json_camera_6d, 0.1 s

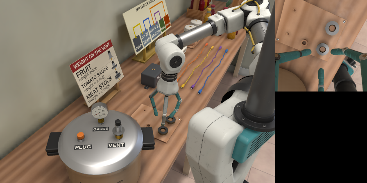R 109 110 1043, -4 80 60, 79 39 -47, 57, tips 0 -35 199, 30 17 199, -30 17 199. Camera 822, 0 -79 -61
{"arm": {"position": [0.109, 0.110, 1.043], "rotation": [0.614, -0.457, 0.643, 0.788, 0.393, -0.474], "gripper": 0.057, "thumb": [0.000, -0.035, 0.199], "index": [0.030, 0.017, 0.199], "middle": [-0.030, 0.017, 0.199]}}

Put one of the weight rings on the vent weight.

{"arm": {"position": [0.111, 0.122, 1.054], "rotation": [0.619, -0.483, 0.619, 0.786, 0.377, -0.490], "gripper": 0.057, "thumb": [0.000, -0.035, 0.199], "index": [0.030, 0.017, 0.199], "middle": [-0.030, 0.017, 0.199]}}
